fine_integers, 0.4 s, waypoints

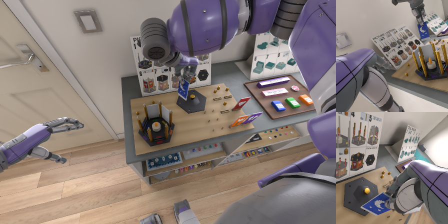R 447 -223 1052, -5 -10 -99, 32 -95 8, 0, tips 15 38 124, 24 52 126, 7 54 125, -10 42 56. L 366 207 993, 11 -45 -88, -67 62 -40, 96, tips 15 12 123, 21 -106 124, 4 -106 125, -13 -107 122. Base. Head -21 55. Camera 100 -25 1400, 54 -20 -82, -35 -94 0
44739,-22287,105161,30105,4831,-1056,0,1493,3847,12450,2446,5203,12567,707,5358,12537,-1019,4236,5563,36629,20691,99299,11278,-27661,7309,9600,1505,1201,12308,2111,-10568,12423,398,-10622,12529,-1254,-10689,12155,0,0,0,-3593,9560

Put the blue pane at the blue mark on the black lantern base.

44364,-12415,108209,30569,-2474,-1414,53,1674,5428,11786,2171,4289,12205,611,4670,12210,-1017,4240,5555,36601,20675,99339,11273,-27657,7340,9600,1502,1199,12308,2111,-10566,12424,398,-10620,12530,-1256,-10691,12154,4,5,4,-3591,9560
